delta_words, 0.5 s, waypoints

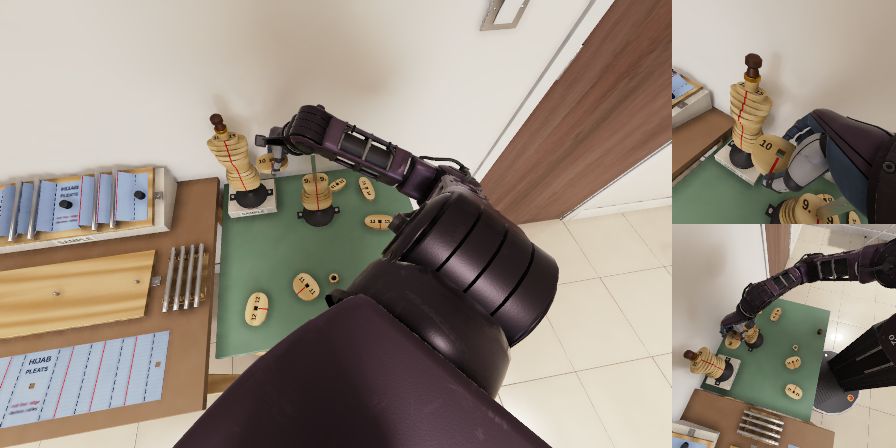R -149 478 437, -41 91 -10, -26 -1 97, 32, tips 13 9 105, 13 68 105, 5 38 53, -8 35 48, -18 35 43. Base. Head -49 61. Camera 729, 0 87 49, 100 0 0

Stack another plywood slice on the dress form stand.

R right 77 up 60 away 8 ccw 2 close 14t502516498i501484497m500500500r500501499l500499500 B500500500 E501500
